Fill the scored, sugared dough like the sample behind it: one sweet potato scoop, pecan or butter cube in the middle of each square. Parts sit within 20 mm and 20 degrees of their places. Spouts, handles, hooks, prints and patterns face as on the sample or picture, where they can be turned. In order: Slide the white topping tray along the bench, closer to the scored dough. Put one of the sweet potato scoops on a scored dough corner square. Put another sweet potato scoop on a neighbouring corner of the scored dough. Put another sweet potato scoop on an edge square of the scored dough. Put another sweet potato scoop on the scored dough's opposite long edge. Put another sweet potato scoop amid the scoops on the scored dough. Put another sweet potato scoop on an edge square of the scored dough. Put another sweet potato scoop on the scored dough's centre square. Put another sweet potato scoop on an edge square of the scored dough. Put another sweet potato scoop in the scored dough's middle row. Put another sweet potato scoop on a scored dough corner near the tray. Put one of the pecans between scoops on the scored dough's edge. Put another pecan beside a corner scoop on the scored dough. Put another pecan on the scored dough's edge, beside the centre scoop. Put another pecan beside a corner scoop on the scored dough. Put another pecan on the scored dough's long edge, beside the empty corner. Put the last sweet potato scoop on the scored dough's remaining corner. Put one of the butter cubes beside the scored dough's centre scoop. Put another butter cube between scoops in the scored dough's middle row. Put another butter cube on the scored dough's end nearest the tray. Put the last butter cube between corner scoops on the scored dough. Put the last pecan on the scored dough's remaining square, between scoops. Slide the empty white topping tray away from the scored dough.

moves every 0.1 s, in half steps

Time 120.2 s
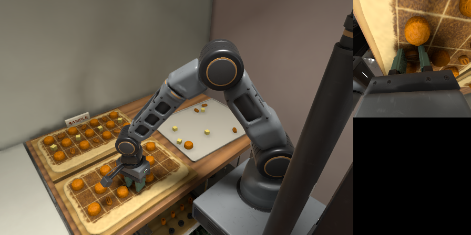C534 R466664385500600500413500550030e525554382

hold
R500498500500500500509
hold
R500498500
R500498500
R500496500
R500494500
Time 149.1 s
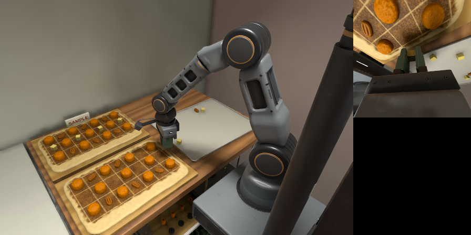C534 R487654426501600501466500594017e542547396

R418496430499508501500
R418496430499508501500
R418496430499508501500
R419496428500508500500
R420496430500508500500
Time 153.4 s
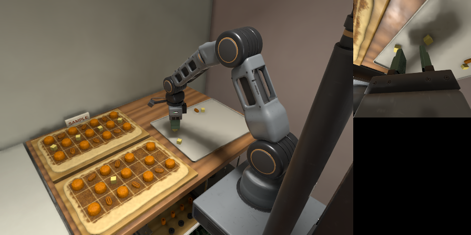C534 R499654464500600500492500600034e541553413

R563504593500506500500
R565504592
R565504592501504499500
R565502592501504499500
R563502593500504500500
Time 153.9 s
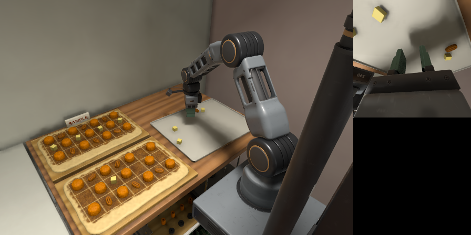C534 R516655489500600500496500600034e547559426

R563504593500506500500
R563508590
R557514579503504500500
R547518567503504500500
R531524546
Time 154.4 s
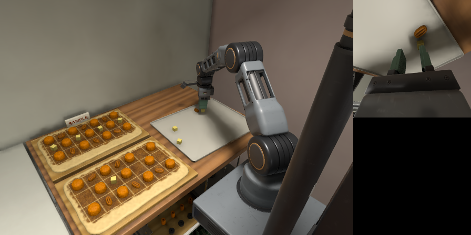C534 R532658511500600500500500600034e553570439

R516526526
R506518508
hold
hold
hold
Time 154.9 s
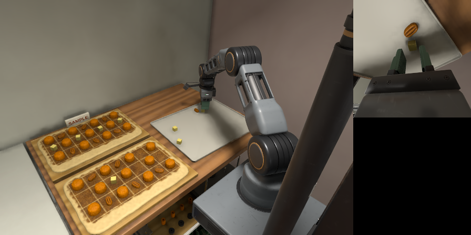C534 R534661514500600500500500600034e553574442

R496522502500498500482
R494542503500496500500
R494538503
R499516501
hold
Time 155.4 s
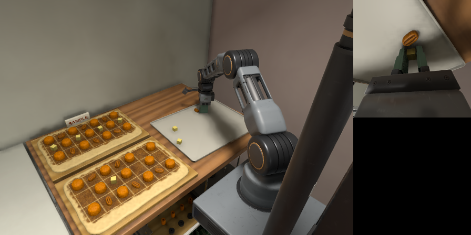C534 R533668515500600500498500600018e553577444

hold
R500500500
hold
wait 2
R500486500
R497468497500498500500
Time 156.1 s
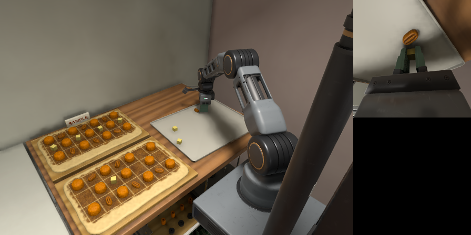C534 R533666515500600500498500600017e553577443

R487454479500494500500
R474452458500492500500
R459460433500486500500
R447474414499482499500
R440486404499480499500
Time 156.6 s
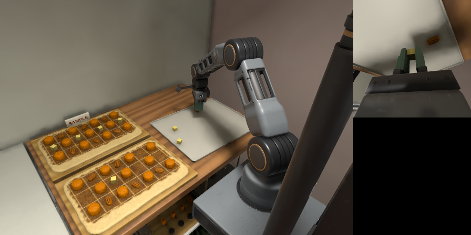C534 R523656499501600500486500599017e550565433

R440492404499478501500
R440494404499478501500
R440494404500480500500
R438494402500480500500
R440494404499478501500
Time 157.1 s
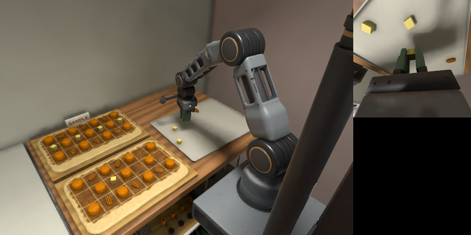C534 R508655475500600501469499595017e545555418

R440494404497478500500
R440494404499478499500
R438494402500480500500
R438494402499480501500
R440494404499480501500
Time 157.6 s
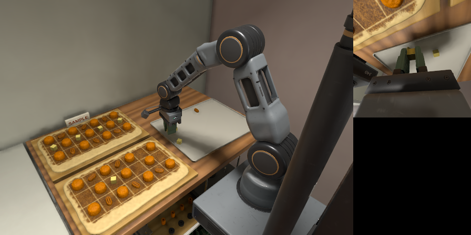C534 R491653447500600500450500586017e540550405

R440496404500478500500
R438496405500478500500
R437496404499480501500
R437496404499480501500
R440498404499478501500
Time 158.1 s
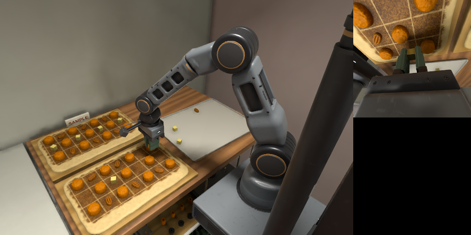C534 R476652423500600501435499576017e535549395

R444510411499480499500
R450522425499484499500
R466536451499490501500
R482542475499494501500
R494536492
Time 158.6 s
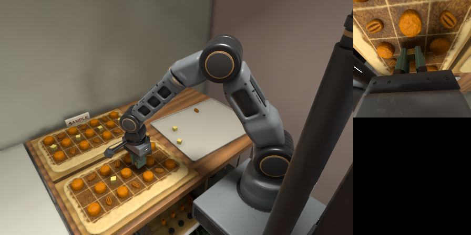C534 R465660406500600500426500567017e527553390

R499524499
R501514501
R501510501
hold
hold
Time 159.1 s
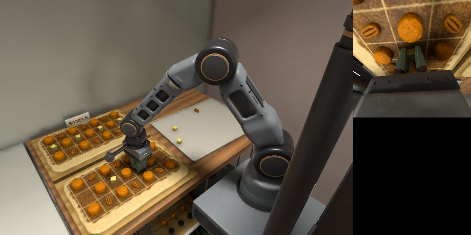C534 R465663406500600500426500567017e524555391

hold
R499498501500500500522
hold
R500498500
hold
R500496500
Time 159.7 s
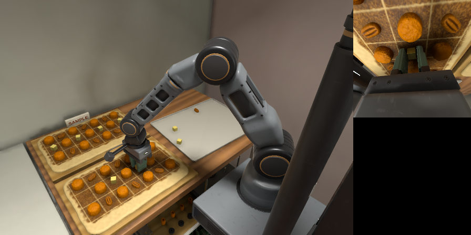C534 R465663406500600500426500567028e524555391

R500494500
R501482501
R504470504
R519462521500498500500
R535462542
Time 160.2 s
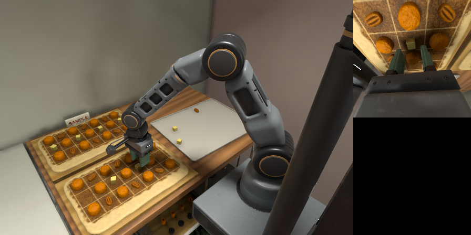C534 R468656409500600500425500566039e529552391

R550474561500496500500
R558488572500494500500
R564500578500494500500
R567504578500494500500
R567506578500494500500
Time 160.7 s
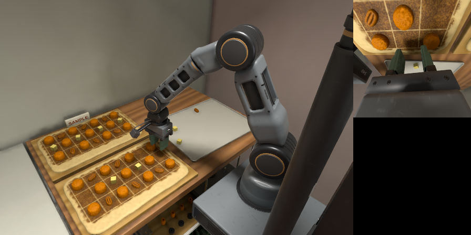C534 R484654429500600500422500563039e538548396

R564506578501494499500
R563508576501494499500
R561510575500494500500
R554516565500496500500
R544522553501496499500
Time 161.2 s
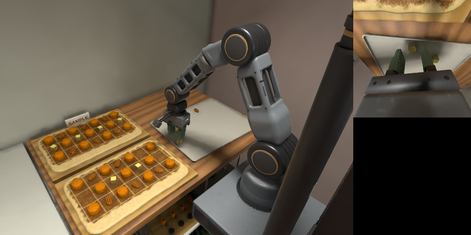C534 R500657448500600500419500559039e543549404

R528526532
R515526517
R507516507500500500500
hold
R500500500
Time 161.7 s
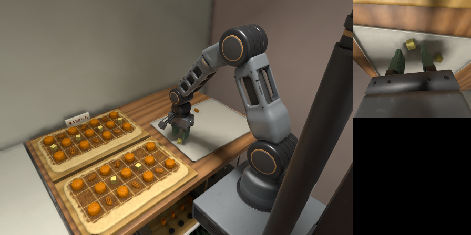C534 R503661452500600500419500558039e543551409

hold
R500504500500500500477
R501524499
R500544497
R499538499
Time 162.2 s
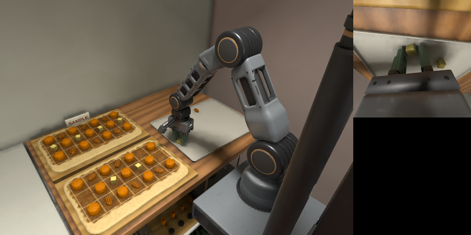C534 R503667451500600500419500558026e541553411

R500518500
hold
hold
hold
R500488500
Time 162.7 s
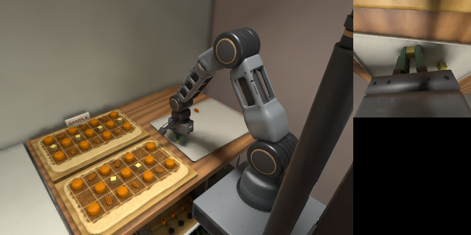C534 R503668451500600500419500558017e540553412

R499472499500498500500
R491456486500494500500
R480450472500486500500
R465456453500476500500
R452466438500468500500
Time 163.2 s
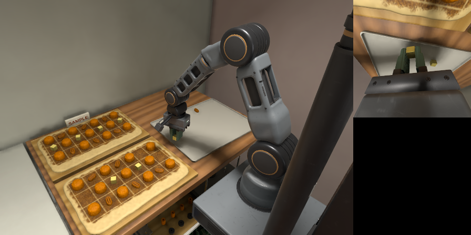C534 R498657444500600500412500547017e543549404

R446478429500466500500
R446488429500466500500
R449500435500468500500
R455510443500470500500
R471524461499480501500
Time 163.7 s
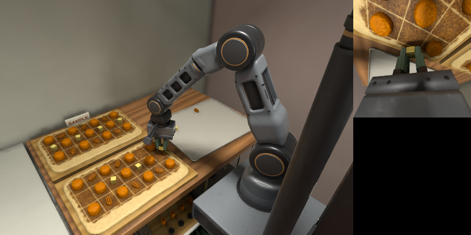C534 R484656426500600501402500519017e539548397

R485532478499490501500
R494530492499496499500
R499524499
R500516500
R503510500
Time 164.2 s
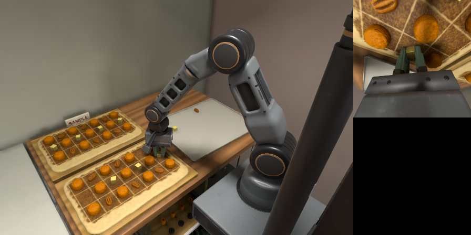C534 R483663425501600500401501516017e534551398

R500504500
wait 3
R500498500500500500517
hold
R500498500
R500498500
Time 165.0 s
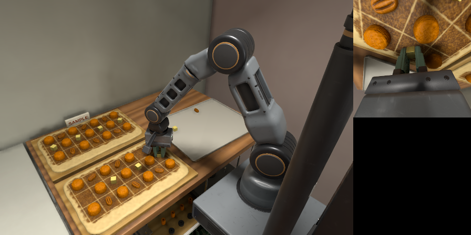C534 R483663425501600500401501516017e534551398

R500496500
R500494500
R501482501
R503470506500502500500
R506462525500510500500
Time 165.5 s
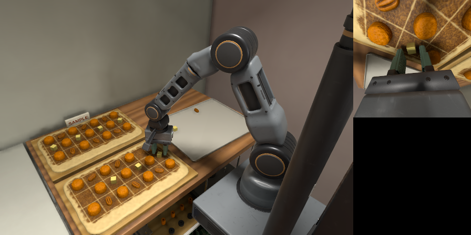C534 R484659425500600500401500517034e536550397

R512462548500520500500
R519474567500528500500
R522488576500532500500
R522500579500536500500
R522506579501536501500
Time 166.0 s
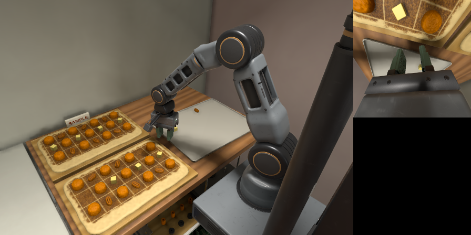C534 R488653442500600500409500541034e539550403

R523508580501534501500
R523506580501534499500
R522508579501534499500
R522512576500532500500
R519518567500530500500
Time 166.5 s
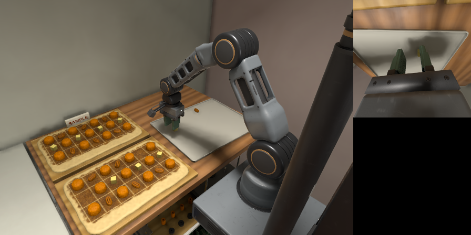C534 R494656463500600500426500567034e539555414

R516522556500524500500
R509524537501516499500
R508524521503510500500
R503516508
hold
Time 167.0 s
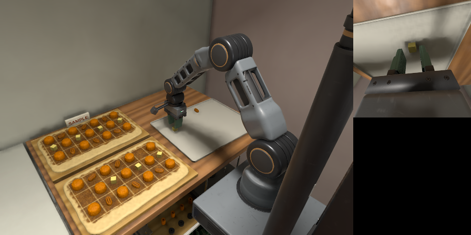C534 R497661472500600500437500577034e538559420

R500500500500500500500
hold
R500504500500500500482
R499522499
R499540499
R500536500
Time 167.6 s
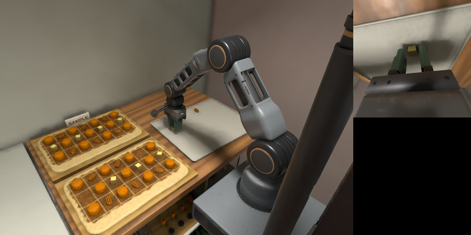C534 R497666472500600500437500577027e536561422

R500518500
hold
hold
R500488500
R499470499
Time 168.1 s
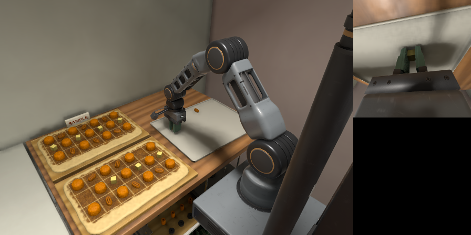C534 R497667472500600500437500577017e536562422

R491452486500498500500
R478444468500494500500
R459452444500490500500
R447468425500486500500
R440484412499484499500
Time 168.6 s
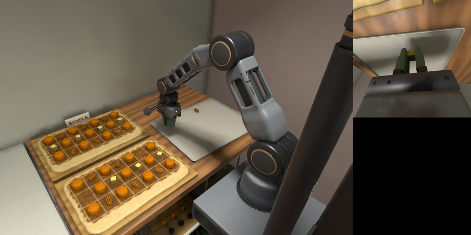C534 R489656461500600501431499573017e537556413

R437492410499484499500
R437496410500484500500
R437496410499484501500
R437496410499484501500
R436496411499484501500
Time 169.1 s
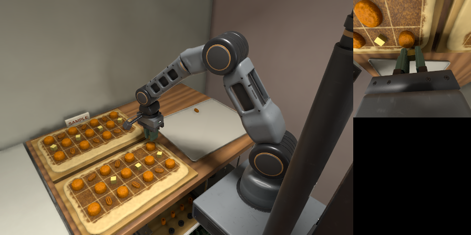C534 R472654437500600500421500562017e530554402

R436498411500484500500
R437498410500484500500
R437498410499484501500
R437496410499484501500
R436496411500484500500
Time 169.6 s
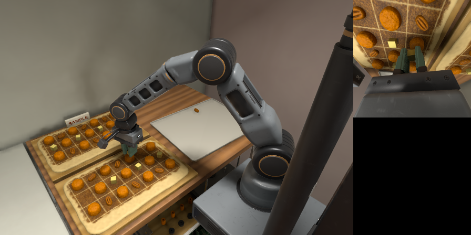C534 R455653412500600500413500549017e522557393

R436496411500484500500
R436496411499484501500
R437496410499482501500
R437498410500484500500
R438502411500484500500
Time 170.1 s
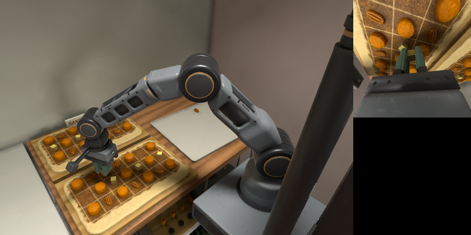C534 R438652388500600501406500535017e513564383

R444514419499486501500
R452526432499488501500
R468536456499492501500
R484540479
R497534494500498500500
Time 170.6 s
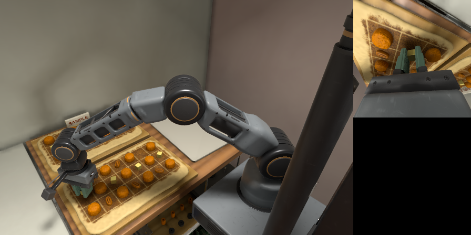C534 R427659373500600500404500526017e504575376

R500524500
R500514500
R501510501
hold
hold
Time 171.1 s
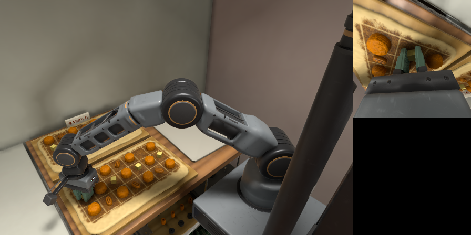C534 R427663373500600501403500526017e503577376

R500502500500500500526
hold
R500500500
hold
R501498501
R501492501
R500478503
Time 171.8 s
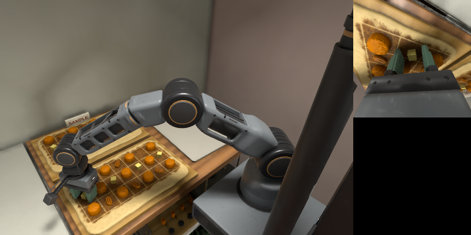C534 R427662373500600501403500526043e503576376

R504466507500502500500
R519458529500506500500
R535458553500508500500
R550470575500512500500
R560488585500514500500
